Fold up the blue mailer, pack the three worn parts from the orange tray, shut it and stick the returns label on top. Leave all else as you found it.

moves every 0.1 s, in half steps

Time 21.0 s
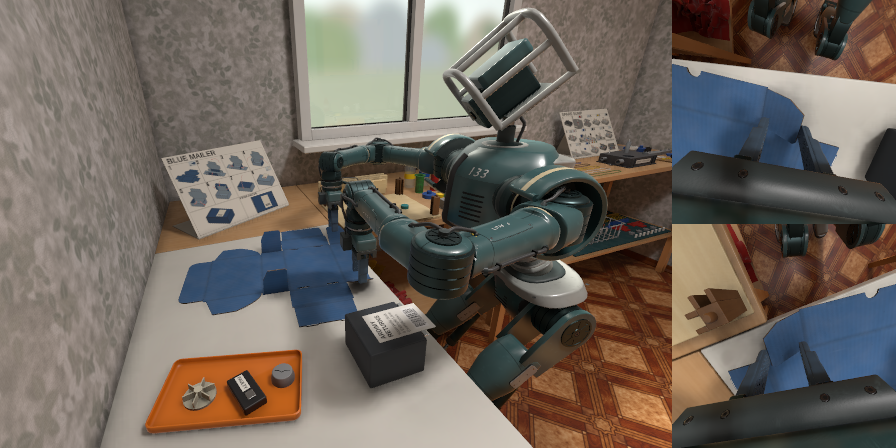C523 R496617506501600493522493403042e538568572 L512615434499600507523507403042e536565359

R513472442494498498500 L487470558e477480544
R515486438490498496500 L485484562509502502500e481486539
R515498438486500495500 L485496562516502503500e486502531
R515508438477500493500 L485508559524502506500
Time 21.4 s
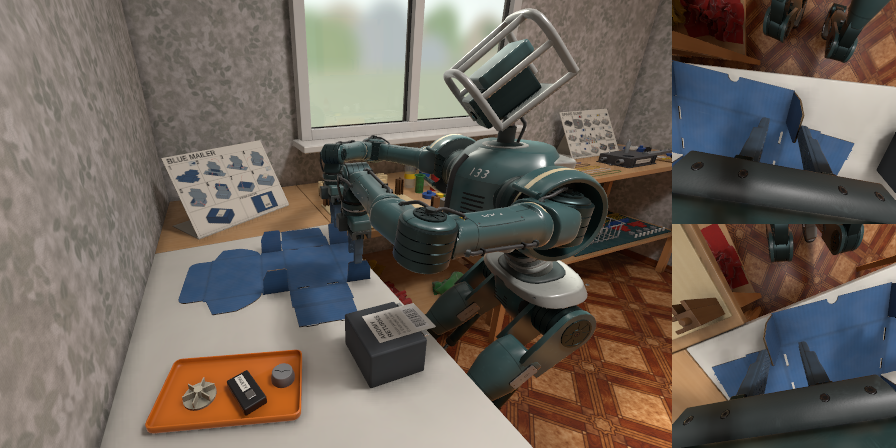C523 R498610496501600491522491403041e533566567 L510609443498600509523509403041e532561367

R512516441468500491500 L486518555530500505500
R510528450464500489500 L488530550534500506500
R507538458465500491500 L488540543534500506500
R504536466466500494500 L491540535534500506500
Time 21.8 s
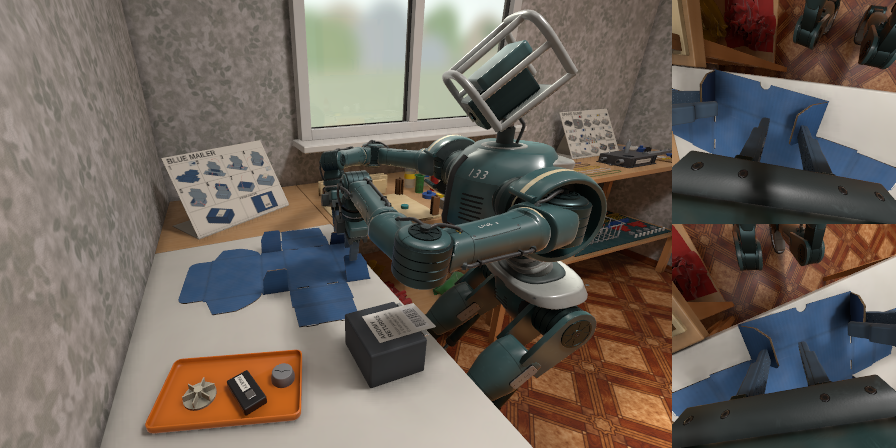C523 R501615484508595468521467408040e533571567 L507613455493595532521533408040e532569366

R504526474469500496500 L496528526532500507500
R502528486477500496500 L498530514523500504500
R501530493484500497500 L498530509516500503500
R501524496 L499524504
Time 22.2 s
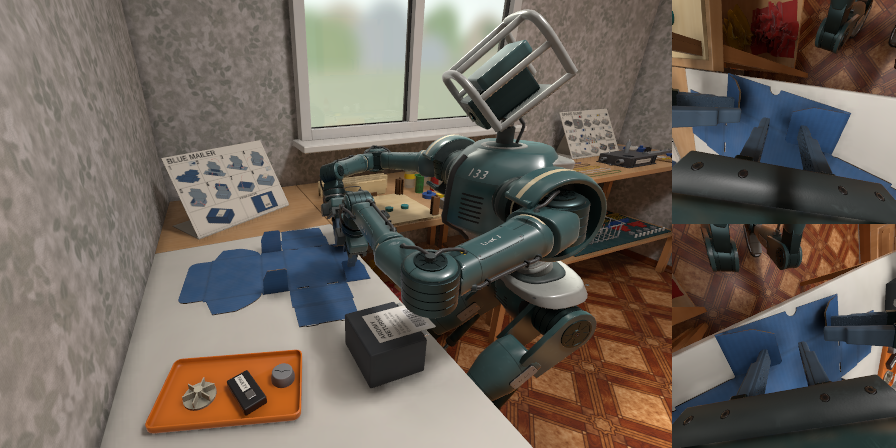C523 R502620480511587452520451415040e537575570 L506618459489587548520549415040e535578362

R500514500500500500500 L500516500500500500500
R498486511513500503500 L502488489487500497500
R496462523524500506500e485468490 L506460476476500494500
R495452530532500507500e479458484 L507450468468500493500
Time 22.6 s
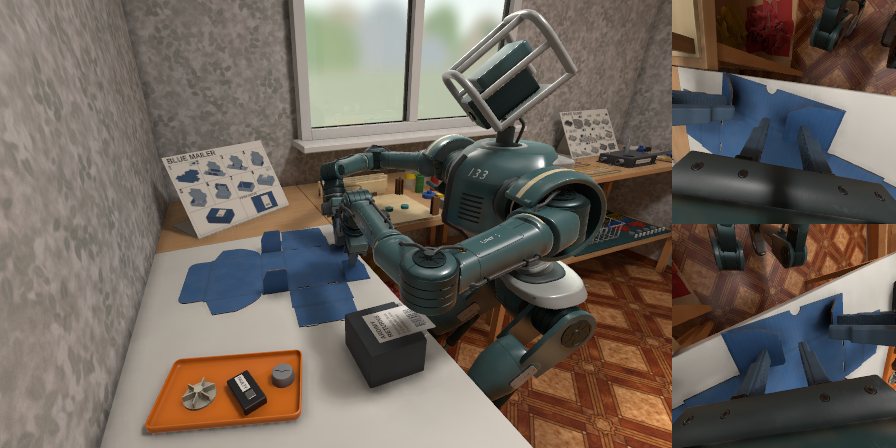C523 R502620482510590457520456413040e536573569 L506618457490590543520544413040e534574363

R493458532534500506500 L506456466466500494500
R492458539534500506500 L509458463465502491500
R491456540532500507500 L509454460470500492500
R495470527520500504500 L505468473480500496500
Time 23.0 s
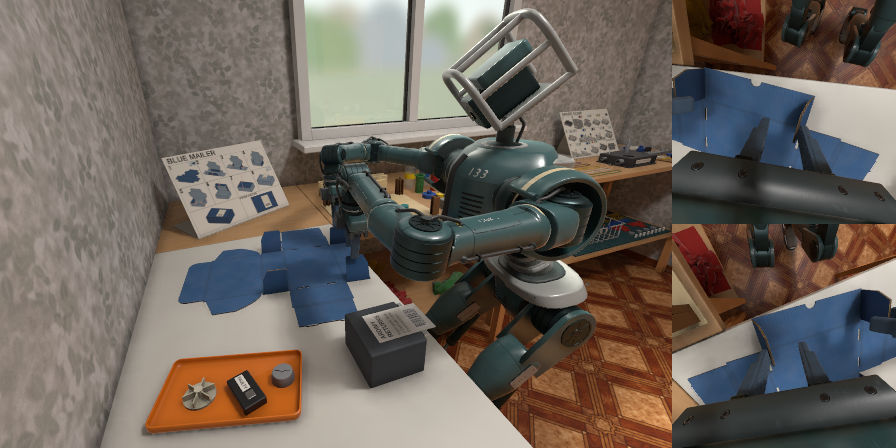C523 R500610489505598480522479405040e532566566 L508608450496598521522521405040e532563368

L502488489
hold
hold
hold
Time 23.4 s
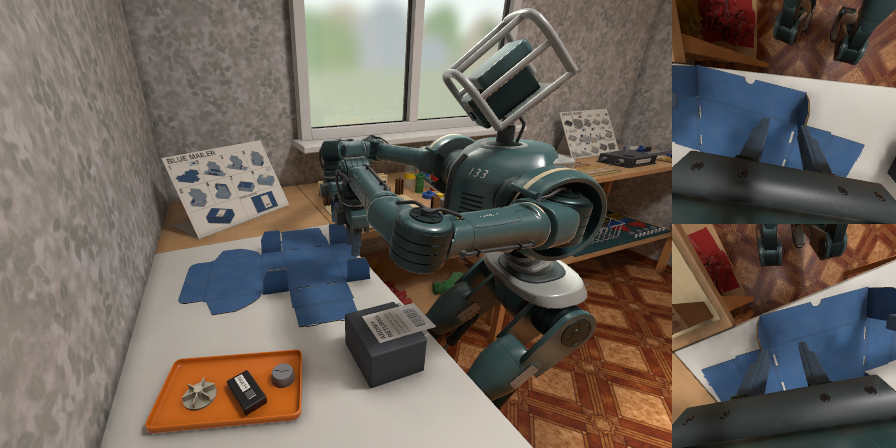C523 R500607492503599486522485404040e532565566 L508605447497599515522515404040e532561368

R500500500
hold
R480498517503500500530 L489498477496500499530
R442494545509500502500 L468494434491500498500
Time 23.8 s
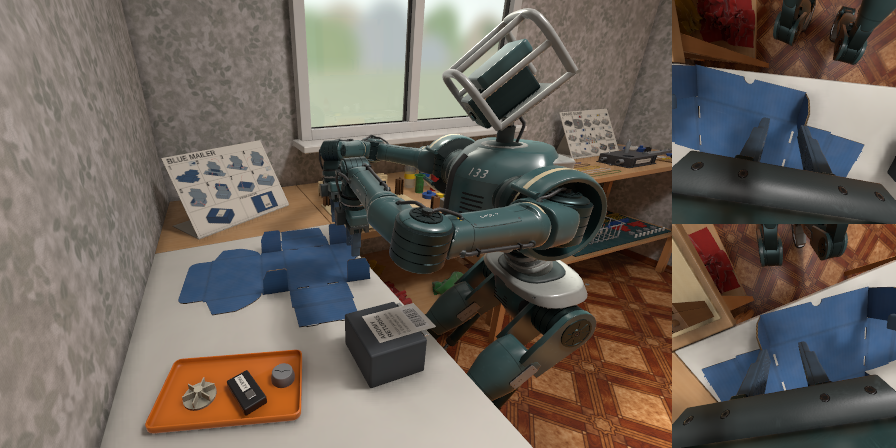C523 R498607493503599486522486403041e532565566 L508605446497599514522514403041e532561368

R413496568512500508500 L453496402487500497500e523492453
R407506575509500511500 L451508393489500498500e527498449
R408520576505502515500 L457524395493500499500e528506450
R410536575501502520500 L461540396496500499500
